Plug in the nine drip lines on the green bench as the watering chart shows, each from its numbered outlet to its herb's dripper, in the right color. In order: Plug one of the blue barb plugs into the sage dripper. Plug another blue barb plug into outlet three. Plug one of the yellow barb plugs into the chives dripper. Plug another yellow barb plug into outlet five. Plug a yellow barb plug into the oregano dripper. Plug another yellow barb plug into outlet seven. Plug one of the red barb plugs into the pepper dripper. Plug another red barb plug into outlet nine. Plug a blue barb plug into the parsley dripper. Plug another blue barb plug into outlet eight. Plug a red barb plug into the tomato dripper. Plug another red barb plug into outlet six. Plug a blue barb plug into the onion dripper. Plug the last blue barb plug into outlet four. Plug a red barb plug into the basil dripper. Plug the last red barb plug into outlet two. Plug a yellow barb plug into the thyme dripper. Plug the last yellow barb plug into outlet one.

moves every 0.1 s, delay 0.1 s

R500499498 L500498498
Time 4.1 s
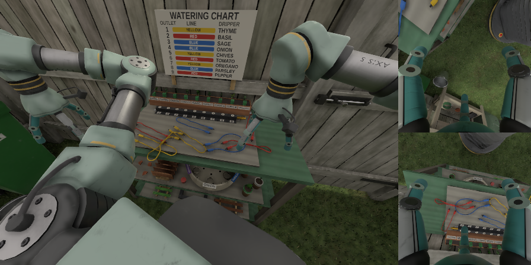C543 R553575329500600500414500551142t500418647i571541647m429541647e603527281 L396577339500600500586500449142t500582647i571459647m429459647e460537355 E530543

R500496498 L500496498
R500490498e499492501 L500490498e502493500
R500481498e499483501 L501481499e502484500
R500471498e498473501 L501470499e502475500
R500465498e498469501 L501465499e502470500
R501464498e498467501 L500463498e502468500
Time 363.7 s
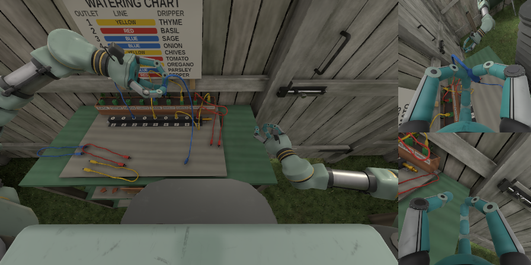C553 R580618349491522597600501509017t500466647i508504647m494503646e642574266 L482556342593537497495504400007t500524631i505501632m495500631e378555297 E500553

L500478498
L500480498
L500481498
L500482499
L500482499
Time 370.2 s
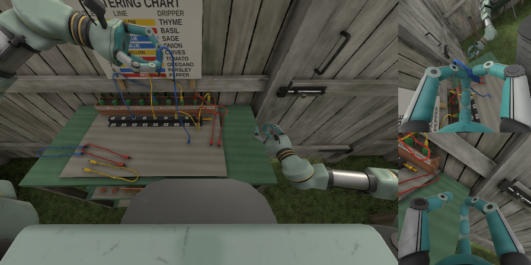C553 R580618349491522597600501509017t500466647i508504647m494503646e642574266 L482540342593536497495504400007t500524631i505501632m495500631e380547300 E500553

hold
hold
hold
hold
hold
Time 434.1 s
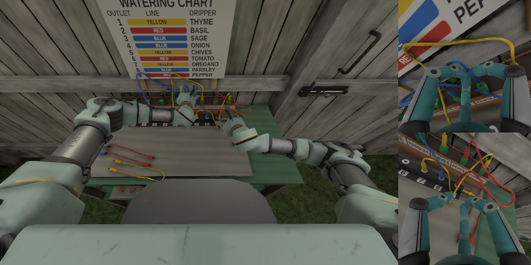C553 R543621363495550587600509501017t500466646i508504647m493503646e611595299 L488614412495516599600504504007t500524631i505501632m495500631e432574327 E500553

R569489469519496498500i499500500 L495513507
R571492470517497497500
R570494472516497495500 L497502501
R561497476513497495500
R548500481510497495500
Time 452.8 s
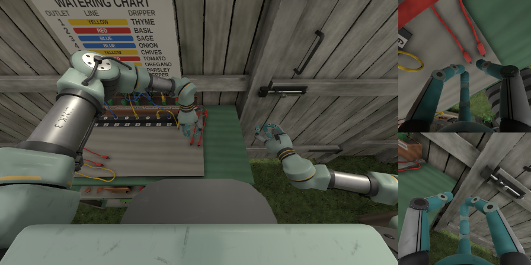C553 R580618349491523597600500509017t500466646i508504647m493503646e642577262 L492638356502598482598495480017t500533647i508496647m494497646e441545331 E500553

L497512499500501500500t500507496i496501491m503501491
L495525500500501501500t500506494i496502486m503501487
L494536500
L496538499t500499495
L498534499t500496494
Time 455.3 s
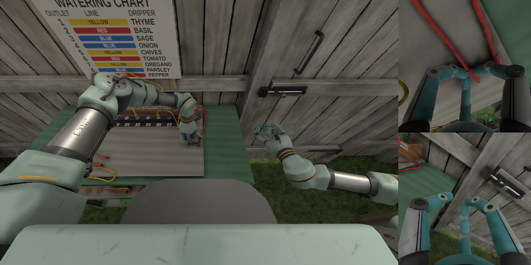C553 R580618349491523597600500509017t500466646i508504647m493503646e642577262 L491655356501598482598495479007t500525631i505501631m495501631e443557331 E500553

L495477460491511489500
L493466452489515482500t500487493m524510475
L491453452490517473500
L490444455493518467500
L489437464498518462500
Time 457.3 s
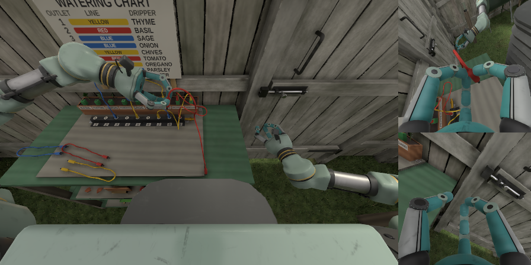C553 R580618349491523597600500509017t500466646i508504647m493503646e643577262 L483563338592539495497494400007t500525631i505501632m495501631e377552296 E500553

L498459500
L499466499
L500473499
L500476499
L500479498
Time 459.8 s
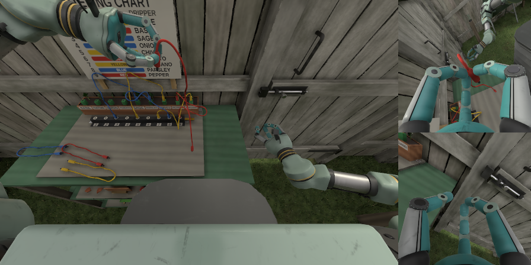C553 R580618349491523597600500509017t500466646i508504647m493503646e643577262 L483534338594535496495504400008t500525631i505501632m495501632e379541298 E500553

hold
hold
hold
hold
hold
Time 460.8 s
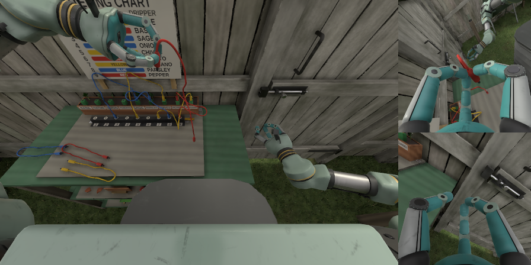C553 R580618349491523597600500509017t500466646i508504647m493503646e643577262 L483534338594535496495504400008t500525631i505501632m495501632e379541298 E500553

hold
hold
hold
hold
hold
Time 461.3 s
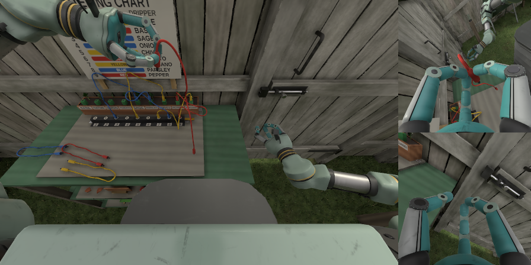C553 R580618349491523597600500509017t500466646i508504647m493503646e643577262 L483534338594535496495504400008t500525631i505501632m495501632e379541298 E500553

hold
hold
hold
hold
hold
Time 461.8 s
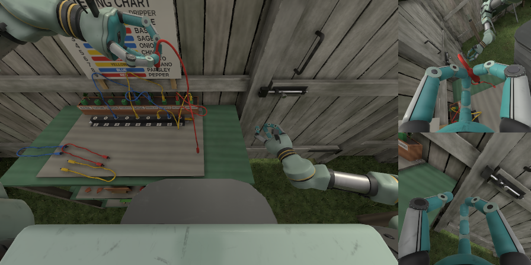C553 R580618349491523597600500509017t500466646i508504647m493503646e643577262 L483534338594535496495504400008t500525631i505501632m495501632e379541298 E500553

hold
hold
hold
hold
hold
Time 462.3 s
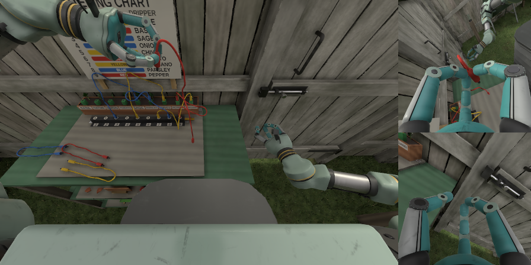C553 R580618349491523597600500509017t500466646i508504647m493503646e643577262 L483534338594535496495504400008t500525631i505501632m495501632e379541298 E500553

hold
hold
hold
hold
Lm519507483
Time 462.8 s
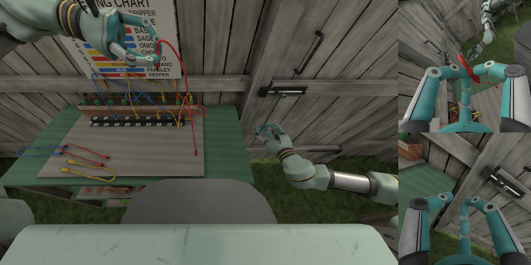C553 R580618349491523597600500509017t500466646i508504647m493503646e643577262 L483534338594535496495504400008t500525631i505501632m495501632e379541298 E500553

hold
hold
hold
hold
hold
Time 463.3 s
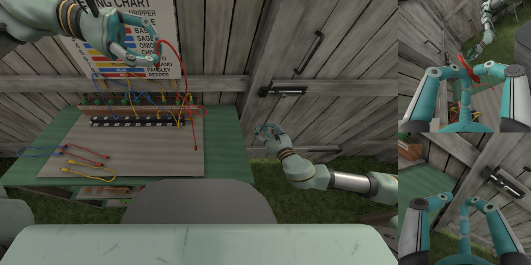C553 R580618349491523597600500509017t500466646i508504647m493503646e643577262 L483534338594535496495504400008t500525631i505501632m495501632e379541298 E500553

hold
hold
hold
hold
hold
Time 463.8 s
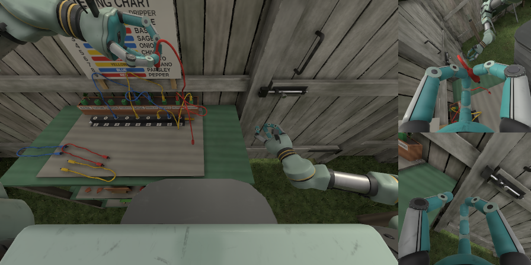C553 R580618349491523597600500509017t500466646i508504647m493503646e643577262 L483534338594535496495504400008t500525631i505501632m495501632e379541298 E500553

hold
hold
hold
hold
hold
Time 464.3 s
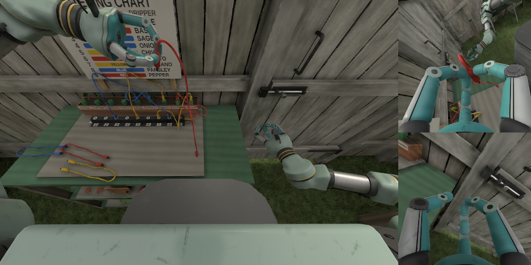C553 R580618349491523597600500509017t500466646i508504647m493503646e643577262 L483534338594535496495504400008t500525631i505501632m495501632e379541298 E500553

hold
hold
hold
hold
hold
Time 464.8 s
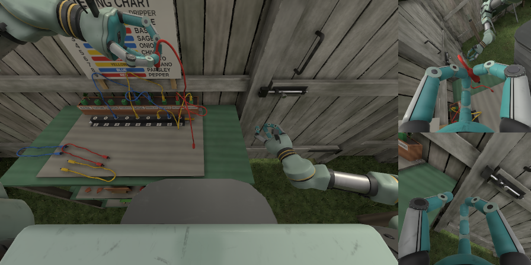C553 R580618349491523597600500509017t500466646i508504647m493503646e643577262 L483534338594535496495504400008t500525631i505501632m495501632e379541298 E500553

hold
hold
hold
hold
hold
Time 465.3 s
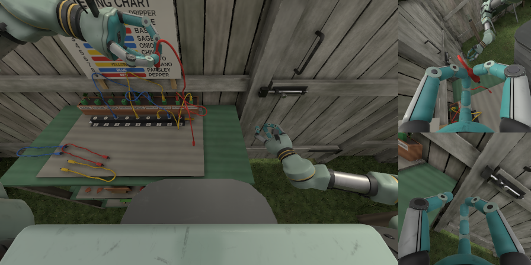C553 R580618349491523597600500509017t500466646i508504647m493503646e643577262 L483534338594535496495504400008t500525631i505501632m495501632e379541298 E500553

hold
hold
hold
hold
hold
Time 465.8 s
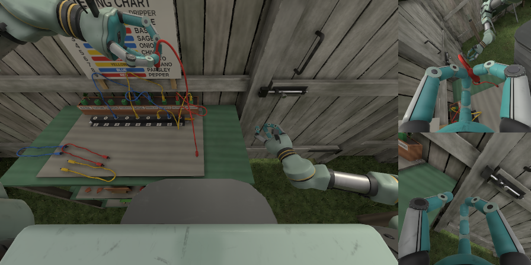C553 R580618349491523597600500509017t500466646i508504647m493503646e643577262 L483534338594535496495504400008t500525631i505501632m495501632e379541298 E500553

hold
hold
hold
hold
hold
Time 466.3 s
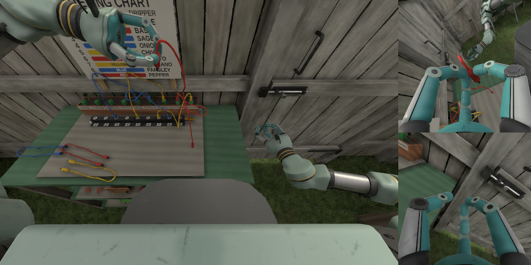C553 R580618349491523597600500509017t500466646i508504647m493503646e643577262 L483534338594535496495504400008t500525631i505501632m495501632e379541298 E500553

hold
hold
hold
hold
hold
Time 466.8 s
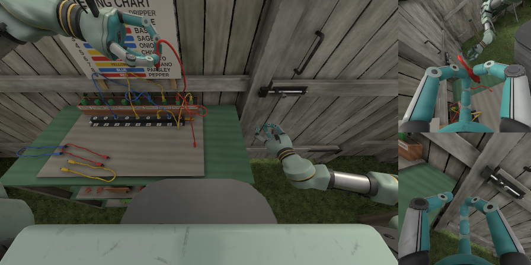C553 R580618349491523597600500509017t500466646i508504647m493503646e643577262 L483534338594535496495504400008t500525631i505501632m495501632e379541298 E500553

hold
hold
hold
hold
hold
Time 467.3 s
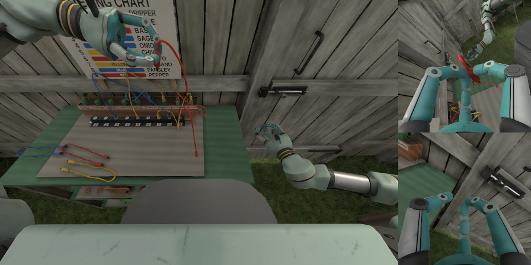C553 R580618349491523597600500509017t500466646i508504647m493503646e643577262 L483534338594535496495504400008t500525631i505501632m495501632e379541298 E500553

hold
hold
hold
hold
hold
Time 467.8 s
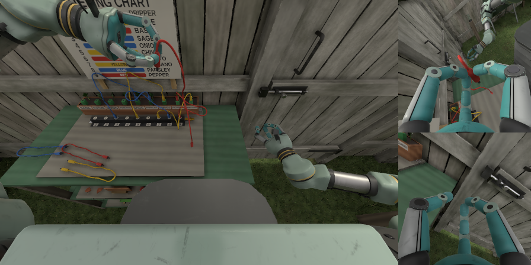C553 R580618349491523597600500509017t500466646i508504647m493503646e643577262 L483534338594535496495504400008t500525631i505501632m495501632e379541298 E500553

hold
hold
hold
hold
hold
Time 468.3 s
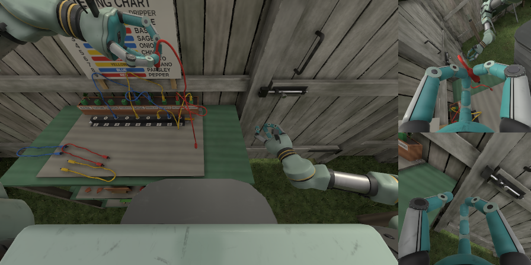C553 R580618349491523597600500509017t500466646i508504647m493503646e643577262 L483534338594535496495504400008t500525631i505501632m495501632e379541298 E500553

hold
hold
hold
hold
hold
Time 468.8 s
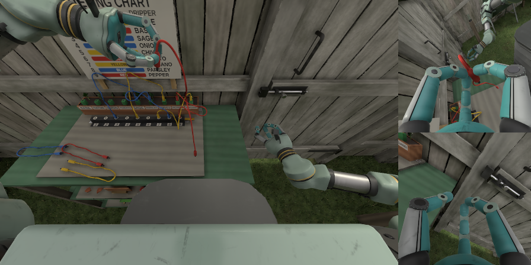C553 R580618349491523597600500509017t500466646i508504647m493503646e643577262 L483534338594535496495504400008t500525631i505501632m495501632e379541298 E500553

hold
hold
hold
hold
hold
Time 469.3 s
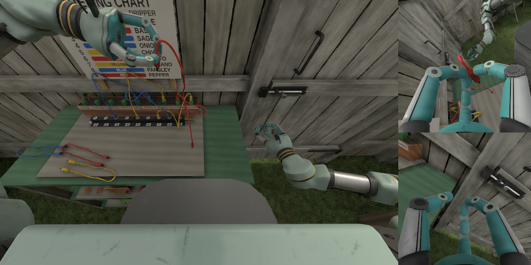C553 R580618349491523597600500509017t500466646i508504647m493503646e643577262 L483534338594535496495504400008t500525631i505501632m495501632e379541298 E500553

hold
hold
hold
hold
hold
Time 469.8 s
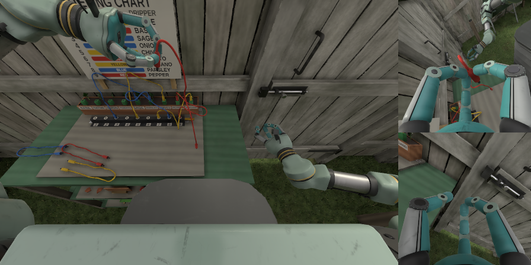C553 R580618349491523597600500509017t500466646i508504647m493503646e643577262 L483534338594535496495504400008t500525631i505501632m495501632e379541298 E500553

hold
hold
hold
hold
hold
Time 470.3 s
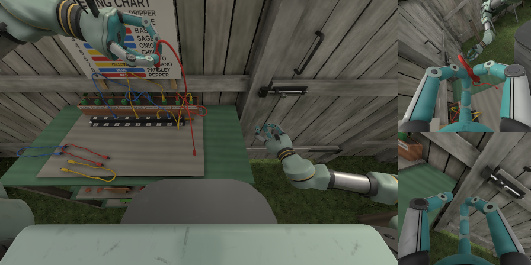C553 R580618349491523597600500509017t500466646i508504647m493503646e643577262 L483534338594535496495504400008t500525631i505501632m495501632e379541298 E500553

hold
hold
hold
hold
hold
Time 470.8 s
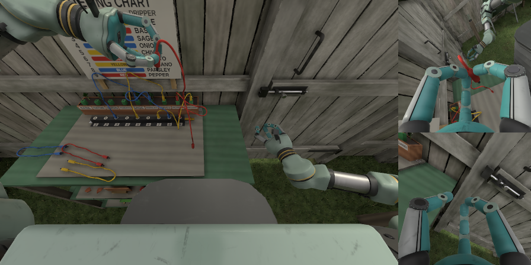C553 R580618349491523597600500509017t500466646i508504647m493503646e643577262 L483534338594535496495504400008t500525631i505501632m495501632e379541298 E500553

hold
hold
hold
hold
hold
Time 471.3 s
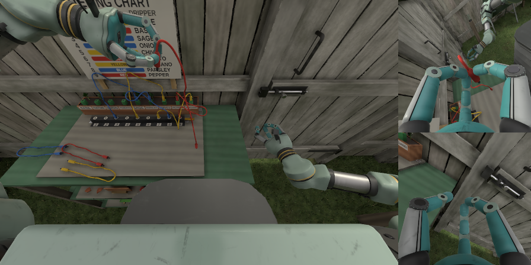C553 R580618349491523597600500509017t500466646i508504647m493503646e643577262 L483534338594535496495504400008t500525631i505501632m495501632e379541298 E500553

hold
hold
hold
hold
hold
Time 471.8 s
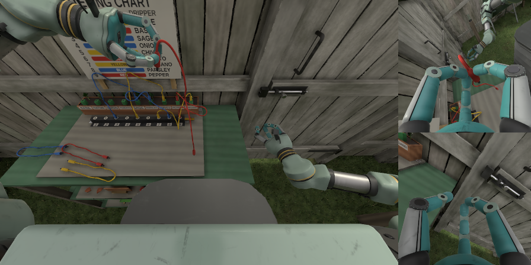C553 R580618349491523597600500509017t500466646i508504647m493503646e643577262 L483534338594535496495504400008t500525631i505501632m495501632e379541298 E500553

hold
hold
hold
hold
hold
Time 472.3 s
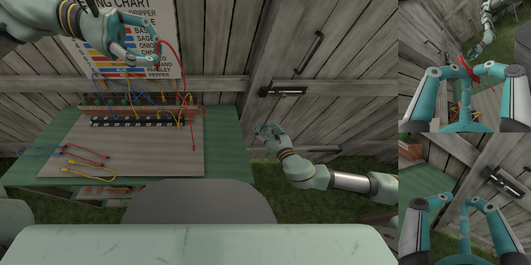C553 R580618349491523597600500509017t500466646i508504647m493503646e643577262 L483534338594535496495504400008t500525631i505501632m495501632e379541298 E500553

hold
hold
hold
hold
hold
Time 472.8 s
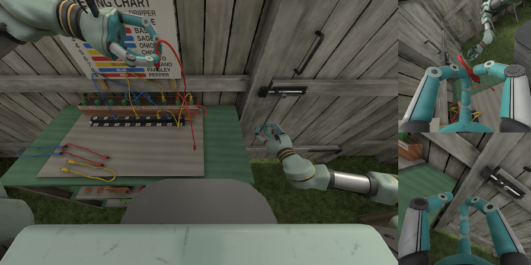C553 R580618349491523597600500509017t500466646i508504647m493503646e643577262 L483534338594535496495504400008t500525631i505501632m495501632e379541298 E500553

hold
hold
R496497497503495503500
R491497495506489505500
R482498490508480507500
R473500486508472507500
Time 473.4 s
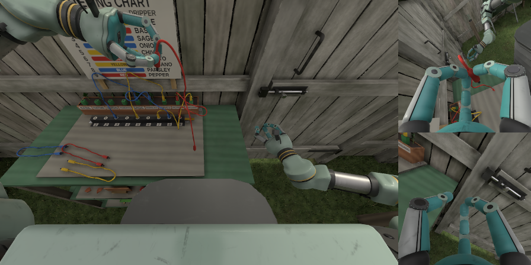C553 R579617349487520597599502513017t500466646i508504647m493503646e643576261 L483534338594535496495504400008t500525631i505501632m495501632e379541297 E500553

R465503483507466505500
R458505481505462502500
R451508478503460496500 L500499499
R446510477501460491500
R441511476500463487500
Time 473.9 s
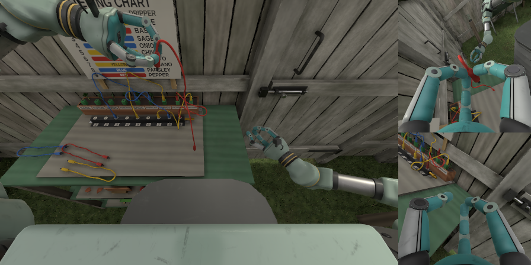C553 R565618343448509585585505552017t500466646i508504647m493503646e644575259 L483534338594535497495504400008t500525631i505501632m495501632e379541298 E500553

R440511477499468484500
R444509480499475485500
R450506482499482488500e488508528
R456504484499488491500
R457503485499493494500
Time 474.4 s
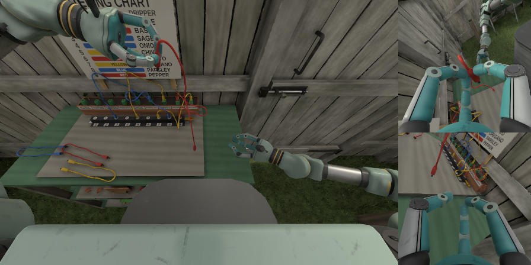C553 R543623335422522558558493581017t500466646i508504647m493503646e641577266 L483534338594535496495504400008t500525631i505501632m495501632e379541298 E500553

R451506485498498496500
R443509484496502498500e464505564
R439511485495504499500e457510567
R443512489494505500500e452512564
R456512496e458512549
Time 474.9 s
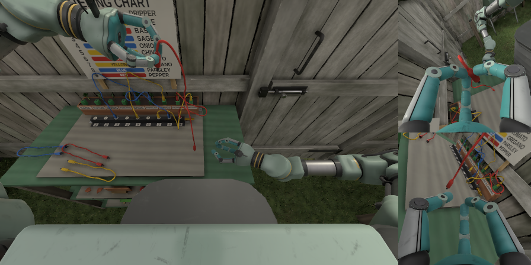C553 R523625330420527554555494583017t500466646i508504647m493503646e632579284 L483534338594535497495504400008t500525631i505501632m495501632e379541298 E500553

R470512502e468509534
R483510506
R491507506
R495504504
hold
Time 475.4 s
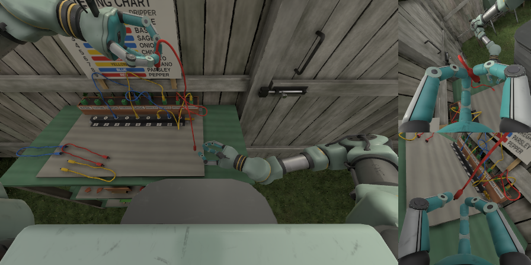C553 R511630330422529556557497582017t500466646i508504647m493503646e621583298 L483534338594535496495504400008t500525631i505501632m495501632e379541297 E500553

R499500500
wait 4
R501499499
R502499498
hold
hold
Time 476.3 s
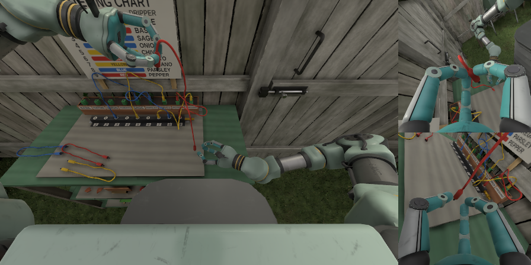C553 R511630331422529556557497582017t500466646i508504647m493503646e620583298 L483534338594535496495504400008t500525631i505501632m495501632e379541297 E500553

R500499499
R500499499
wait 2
R493503505497500502500
R486507511494500503500
R481509514493500503500
R481508514
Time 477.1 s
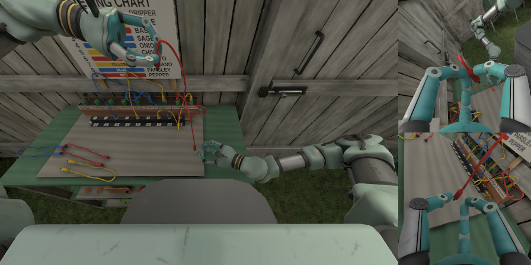C553 R510631332422529555557500582017t500466646i508504647m493503646e619584299 L483534338594535496495504400008t500525631i505501632m495501632e379541297 E500553

R484506510
R488504507
R492502504
R495501502
hold
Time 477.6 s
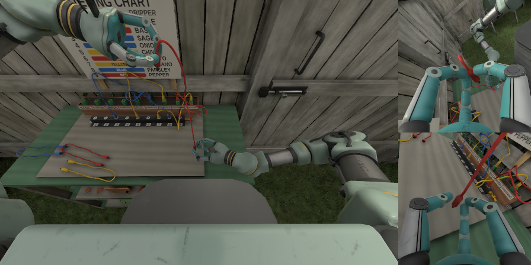C553 R504634336421530554557504582017t500466646i508504647m493503646e614586303 L483534338594535496495504400008t500525631i505501632m495501632e379541297 E500553

hold
hold
R499499499t500504500i496498499m502500501
R498499498m503499501
Rt500505500
Rt500505500
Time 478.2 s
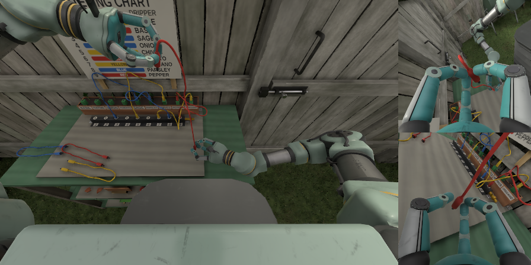C553 R503635337421530554557504582015t500469646i507504647m493503647e612587304 L483534338594535496495504400008t500525631i505501632m495501632e379541297 E500553

R500498498t500505500
Rt500505500
Rt500505500
Rt500501500m504499498
Rt500513494i480489486m520489486
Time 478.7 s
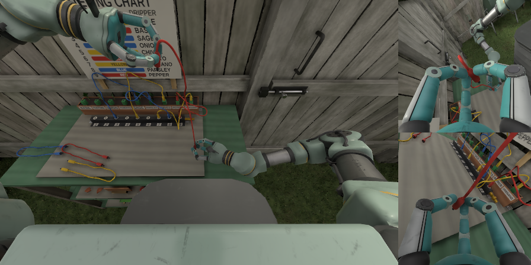C553 R502635336421530554557504582010t500475647i507503647m494503648e612587304 L483534338594535496495504400008t500525631i505501632m495501632e379541297 E500553

Rt500526485i466481469m534481468
Rt500535477i459478453m541477452
Rt500533479i460479455m540478454
hold
hold
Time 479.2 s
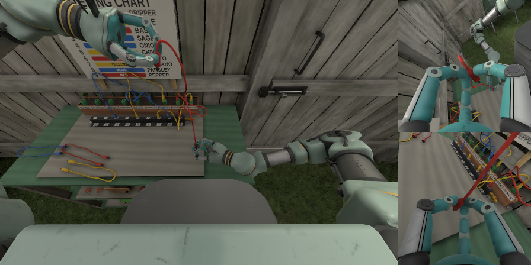C553 R502635336421530554557504582004t500479645i505501646m496501646e612587304 L483534338594535496495504400008t500525631i505501632m495501632e379541297 E500553

hold
Rt500497498i490496493m512494490
Rt500480499i502503501m499502499
Rt500482498
Rt500480498
Rt500497502
